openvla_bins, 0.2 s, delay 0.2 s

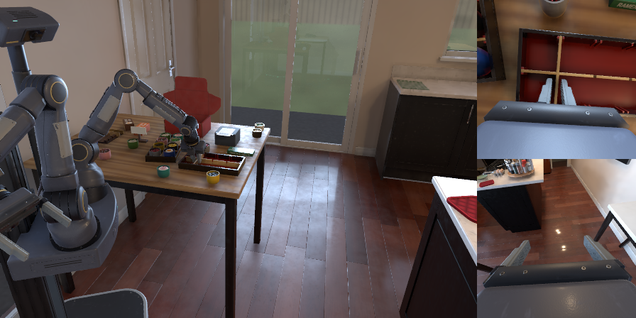R -421 169 752, 82 57 -1, -29 40 -87, 110. L -203 6 1684, 8 68 72, 97 12 -22, 17. Base. Camera 758, 2 -90 -43

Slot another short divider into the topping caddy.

128 128 128 128 128 128 255 128 115 123 128 128 128 40 128 128 128
